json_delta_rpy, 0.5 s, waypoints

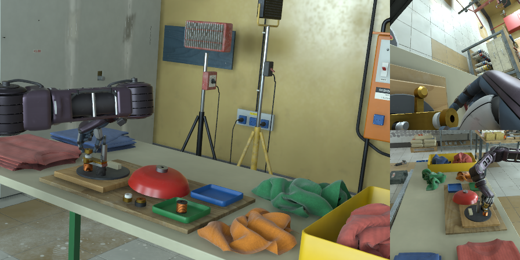R 501 3 106, 19 18 -97, -69 72 -1, 13, tips 13 22 104, 13 57 106, 5 38 52, -8 35 47, -18 35 43. Base. Camera -644 -1062 505, 84 51 -20, 53 -84 7

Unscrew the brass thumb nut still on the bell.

{"arm": {"position": {"x": -0.1, "y": 0.3, "z": 0.4}, "rotation": {"roll": 0.2, "pitch": -0.3, "yaw": -46.8}, "grip": 0.23, "thumb": {"thumb_x": 0.9, "thumb_y": -4.0, "thumb_z": 0.0}, "index": {"index_x": 1.0, "index_y": 3.5, "index_z": 0.0}, "middle": {"middle_x": 0.0, "middle_y": -0.4, "middle_z": 0.5}, "ring": {"ring_x": -0.1, "ring_y": 0.1, "ring_z": -0.1}, "little": {"little_x": 0.3, "little_y": 0.0, "little_z": -0.1}}, "base": {"forward": 0.1, "left": 0.0, "turn_left": 0.0}}
